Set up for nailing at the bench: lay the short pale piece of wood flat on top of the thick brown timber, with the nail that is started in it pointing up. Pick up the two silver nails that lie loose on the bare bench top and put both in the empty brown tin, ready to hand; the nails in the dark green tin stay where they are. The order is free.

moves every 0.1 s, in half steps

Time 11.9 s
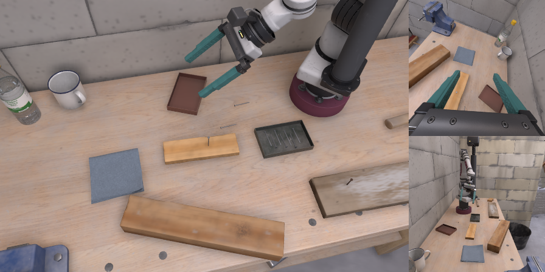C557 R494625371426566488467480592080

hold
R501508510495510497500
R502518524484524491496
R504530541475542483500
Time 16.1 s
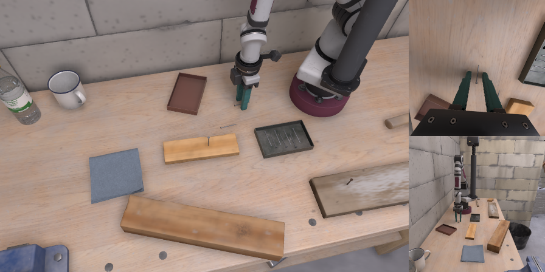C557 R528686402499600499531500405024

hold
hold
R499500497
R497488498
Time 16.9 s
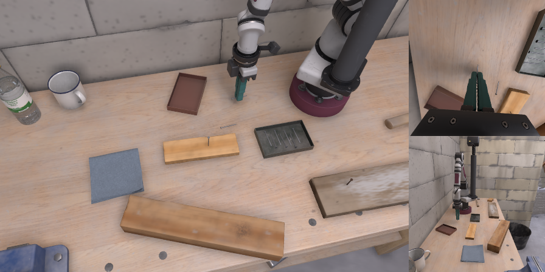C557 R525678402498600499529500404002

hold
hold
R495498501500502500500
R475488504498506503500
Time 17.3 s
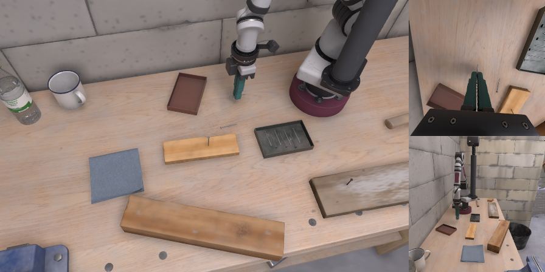C557 R523677403497600499528500404002

R448476509498512508500
R421474517497518512500
R398478524498522515500
R389490533499524518500
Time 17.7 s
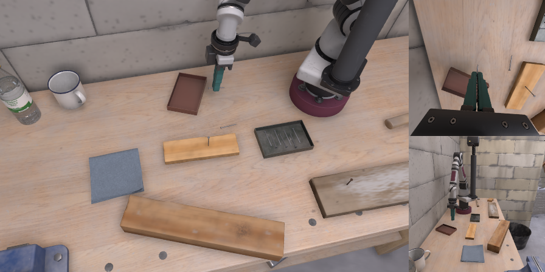C557 R505673407489599498515500401002

R388504537498524520500
R405524537499520518500
R425542533501518514500
R456544521501512510500
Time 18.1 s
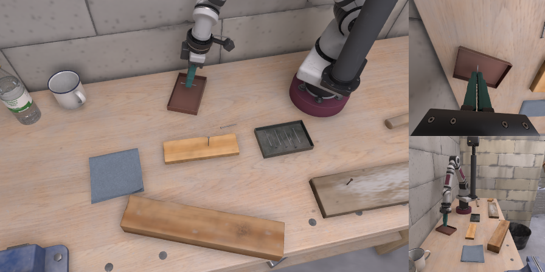C557 R487679414479598500500500400002

R481538510
R495528504
R499518502
R500510500
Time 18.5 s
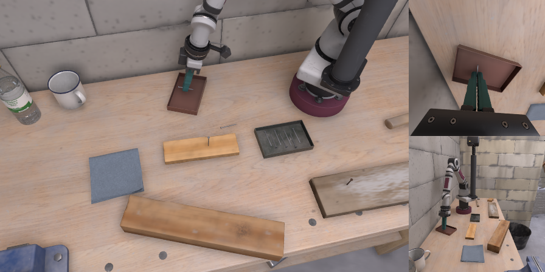C557 R485684415477597500500500400002

hold
hold
hold
R502500501500500500511
hold
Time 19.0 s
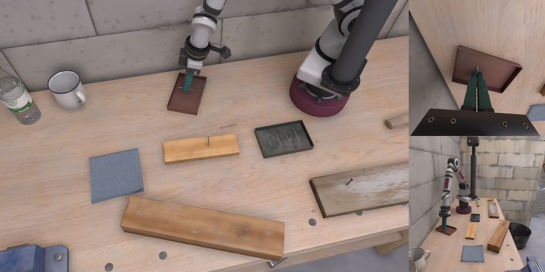C557 R486684415477597500500500400009

hold
hold
R501490498
R502472497
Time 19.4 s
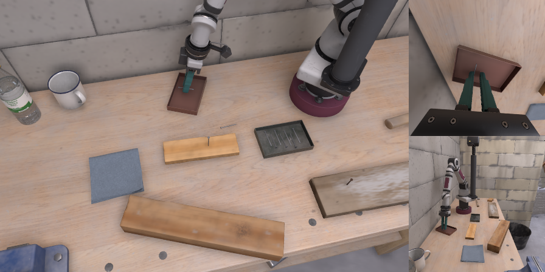C557 R486682415477597500499500400013

R505458491499500502508
R514450483
R519454479498500499505
R521466480
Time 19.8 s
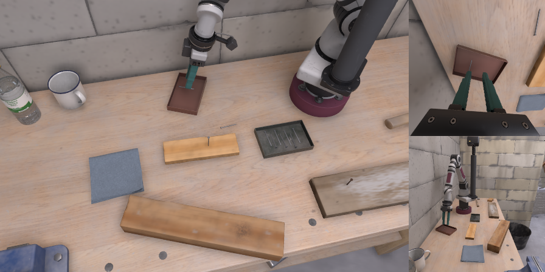C557 R489673411477597500499499400026

R513482485
R506494494
hold
R500500500
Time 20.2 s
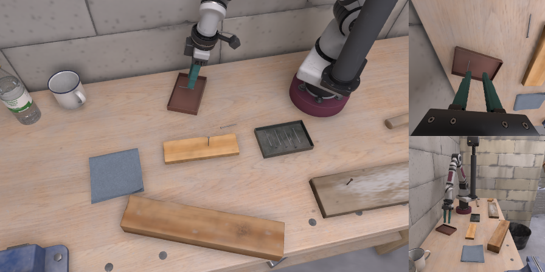C557 R490671410477597499499499400026

hold
R504502493500498500500
R517506463499490502500
R542512420497480505500
R571516389495472509500
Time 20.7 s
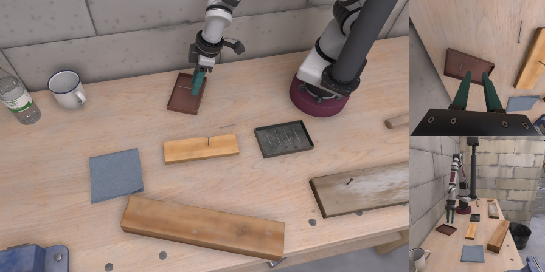C557 R494673402475597497507499400026

R595514384495468509500
R599510405498470508500
R580504433500476507500
R548498461501486503500
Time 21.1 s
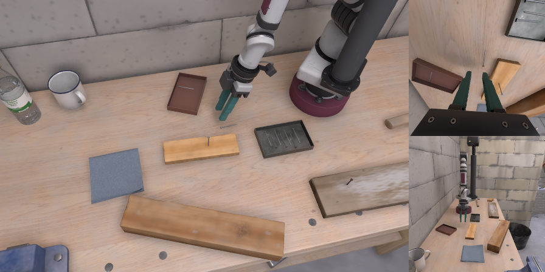C557 R512676383470595491527499404026

R520496482
R504496493498498499500
hold
hold
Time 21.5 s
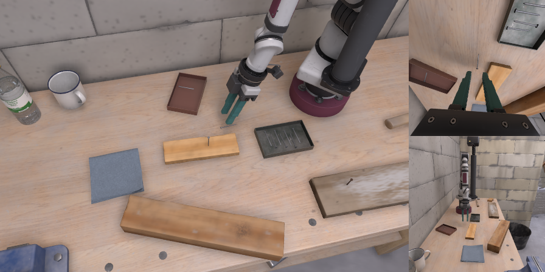C557 R515675381470595490529499404026

R500522500500496500500
R501544503502494501500
R503546502
R504534500500496500500
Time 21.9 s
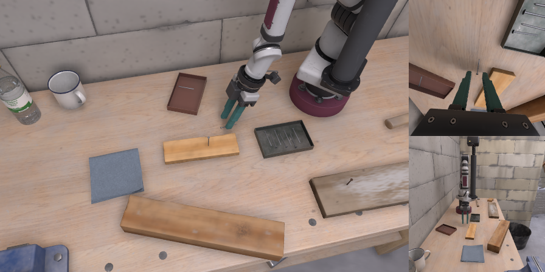C557 R515682381470595490532500405026

R503522499
R500512500499500502500
R500506500
R500504500
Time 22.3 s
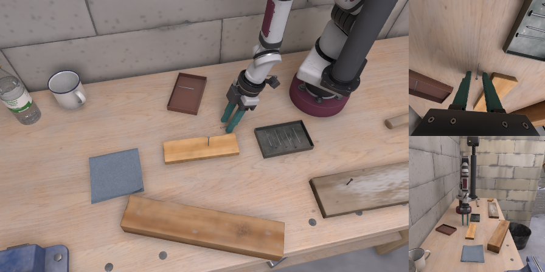C557 R515685381469595489533500405026

hold
hold
R500502500500500500474
hold
hold
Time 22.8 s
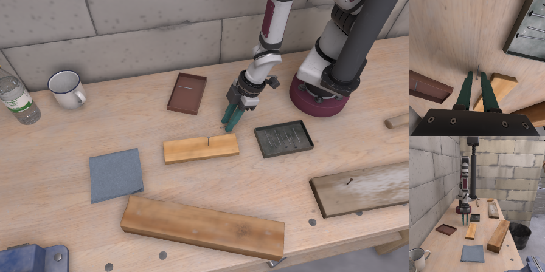C557 R515686381469595489533500405011

hold
hold
hold
R497490501
R493470500
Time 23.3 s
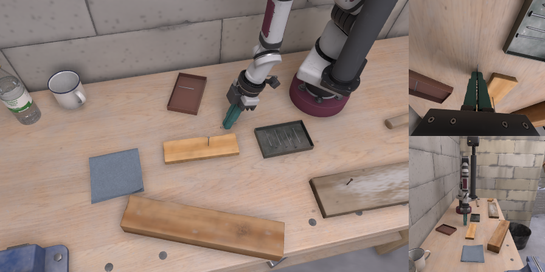C557 R515685381469595489533500405002

R486460504501502503500
R480462507500504504500
R483474506
hold
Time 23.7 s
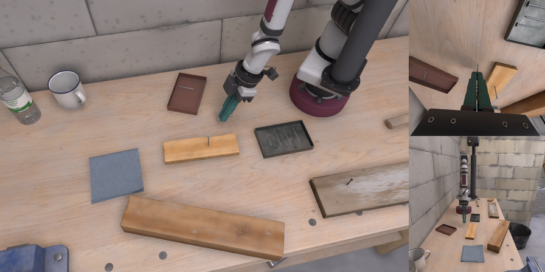C557 R512677382468594489531500405002

R497498501
hold
hold
R480486511500506504500
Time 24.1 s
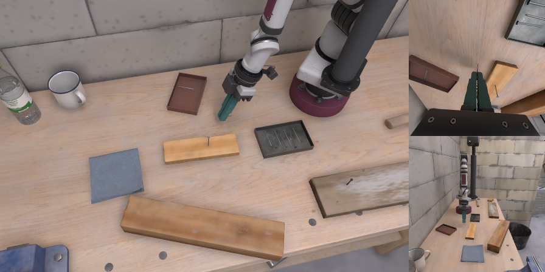C557 R512677383467594490531500405002

R455474525497512510500
R434472545496520514500
R422480563497526517500
R418494577498528520500
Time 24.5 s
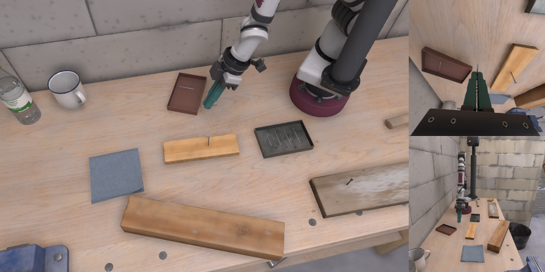C557 R499672391459591492518500402002

R424508583501526519500
R442528573501522514500
R462544554500516512500
R479544532500510507500
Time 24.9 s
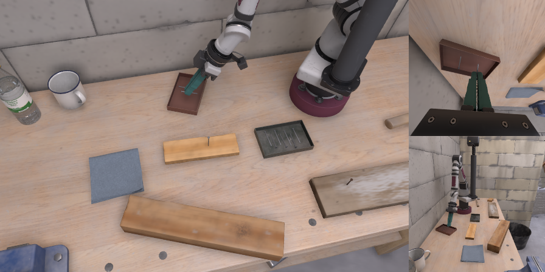C557 R487677406449586498503500400002

R494536515
R500524504
R502516501
R501508498
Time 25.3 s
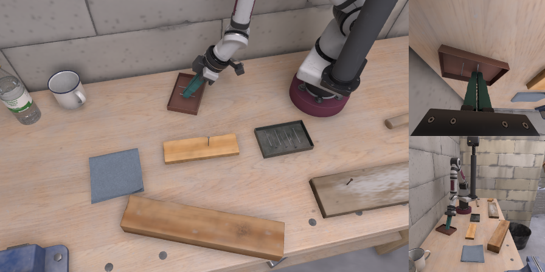C557 R486683408448585500501500400002

R501504498
hold
hold
R500500500500500500511
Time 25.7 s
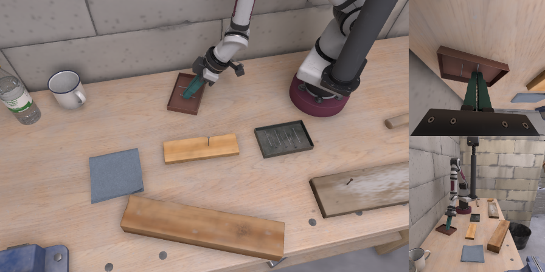C557 R486683408448585500501500400002

hold
hold
hold
R500496500
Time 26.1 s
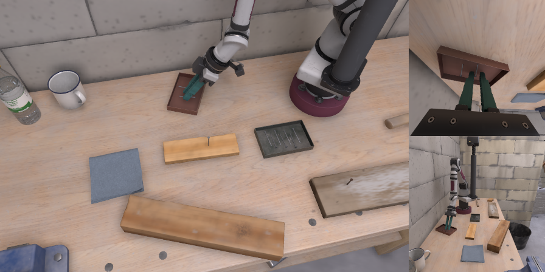C557 R486683408448585500501500400013

R498476496
R496452486501500503518
R494438459501498505500
R492438433501494505536
